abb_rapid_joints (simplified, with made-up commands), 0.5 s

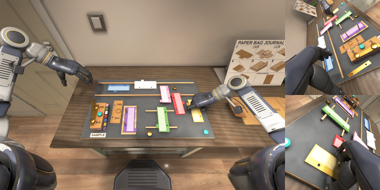R joints 75 63 -88 82 99 -84 -86, 413 -301 899, 0 0 -100, -1 100 0, 35, tips 16 12 112, 15 81 111, 6 43 74, -10 40 66, -21 39 59. L joints 60 72 -59 75 100 -103 -69, 472 312 1066, 0 0 -100, -9 100 0, 96, tips 15 12 123, 21 -106 124, 4 -106 125, -13 -107 122, -28 -104 102. Torso joints 627. Base. Head 0 54. Camera 105 0 1479, 59 0 -81, 0 -100 0
T_ROB_R: MoveAbsJ [74.5,62.6,-88.3,82.0,99.4,-83.8,-85.7], v10, fine, tool0;
T_ROB_R: g_MoveTo 35.2;
T_ROB_R: Set_thumb [15.5,11.8,111.5];
T_ROB_R: Set_index [15.4,80.6,111.2];
T_ROB_R: Set_middle [6.3,43.5,74.0];
T_ROB_R: Set_ring [-9.8,40.2,65.8];
T_ROB_R: Set_little [-21.5,39.4,59.3];
T_ROB_L: MoveAbsJ [60.0,72.0,-58.5,75.2,99.9,-103.5,-68.5], v10, fine, tool0;
T_ROB_L: g_MoveTo 96.0;
T_ROB_L: Set_thumb [15.1,12.0,123.1];
T_ROB_L: Set_index [21.1,-105.7,124.2];
T_ROB_L: Set_middle [4.0,-106.2,125.3];
T_ROB_L: Set_ring [-12.5,-106.9,121.5];
T_ROB_L: Set_little [-28.1,-104.4,102.2];
Set_torso [627.2];
Set_base [0.0,0.0,0.0];
Set_head [0.0,54.1];

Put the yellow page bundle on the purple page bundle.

T_ROB_R: MoveAbsJ [74.5,62.0,-88.7,81.7,99.4,-83.7,-86.2], v20, fine, tool0;
T_ROB_R: g_MoveTo 15.2;
T_ROB_R: Set_thumb [15.4,18.9,107.3];
T_ROB_R: Set_index [16.2,74.8,107.1];
T_ROB_R: Set_middle [6.3,43.5,72.0];
T_ROB_R: Set_ring [-9.8,40.2,63.8];
T_ROB_R: Set_little [-21.5,39.4,57.8];
T_ROB_L: MoveAbsJ [60.1,72.1,-58.5,75.3,100.0,-103.5,-68.4], v10, fine, tool0;
Set_base [0.1,0.1,0.0];
